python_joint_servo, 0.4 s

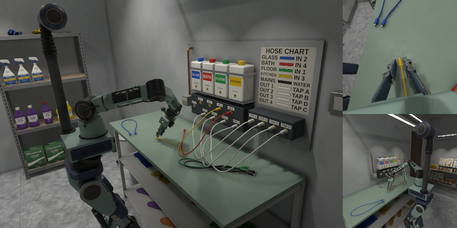R joints 42 75 60 97 -34 47 -85, 498 147 48, -16 56 -81, 96 28 1, 23. Torso joints 399. Base. Camera -203 -1215 700, 48 82 -32, 85 -53 -6
arm.servo_j([0.727, 1.308, 1.040, 1.696, -0.597, 0.818, -1.488])
arm.gripper.move(0.023)
torso.move(0.399)
base.move(0.000, 0.000, 0.000)

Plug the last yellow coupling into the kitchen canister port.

arm.servo_j([0.713, 1.338, 1.015, 1.683, -0.611, 0.794, -1.497])
